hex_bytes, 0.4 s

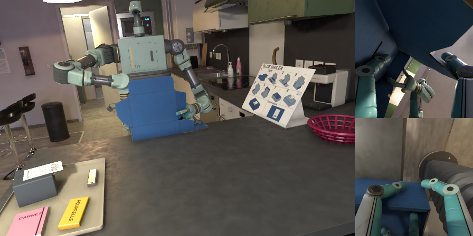R -286 419 1244, 0 100 0, 17 0 99, 40, tips 0 -26 145, 25 12 145, -26 15 145. L -64 373 1206, -78 4 -63, 54 -45 -71, 121, tips 0 72 147, 56 -32 149, -60 -35 147. Base. Camera 451, -3 30 95, 100 9 0

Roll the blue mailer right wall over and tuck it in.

7E27BD8047FE80280FB4B80080080981480B80B7F180C80C8008008008008008000098008008007EF80A802800800800800800800
